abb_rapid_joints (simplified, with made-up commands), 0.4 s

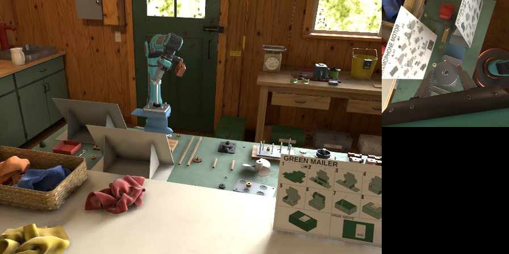R joints -31 -4 84 -27 100 -94, 569 188 426, 22 -38 -90, -86 -50 0, 55. Base. Camera 2323 780 967, -89 -20 -41, -22 97 2
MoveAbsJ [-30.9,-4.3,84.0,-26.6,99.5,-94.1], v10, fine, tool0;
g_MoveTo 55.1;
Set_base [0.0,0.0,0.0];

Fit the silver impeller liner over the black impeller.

MoveAbsJ [-30.6,-4.8,86.2,-25.9,97.6,-93.3], v50, fine, tool0;
g_MoveTo 45.2;
Set_base [0.0,-0.1,0.0];
